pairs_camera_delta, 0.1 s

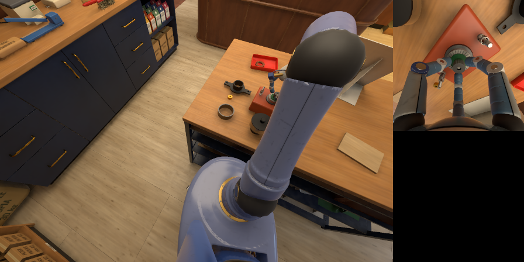R 375 -174 666, 0 47 88, 31 -84 44, 30, tips 0 -24 147, 20 11 147, -20 11 147. Base. Head 8 62. Camera 627, 0 -47 -88

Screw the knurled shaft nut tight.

position x=+1 y=+0 z=+0 rotation rx=+0.0 ry=-13.2 rz=-24.8 grip=-1 thumb thumb_x=+0 thumb_y=+0 thumb_z=+0 index index_x=+0 index_y=+0 index_z=+0 middle middle_x=+0 middle_y=+0 middle_z=+0 | base forward=+0 left=+0 turn_left=+0.0 | head pan=-0.2 tilt=+0.0
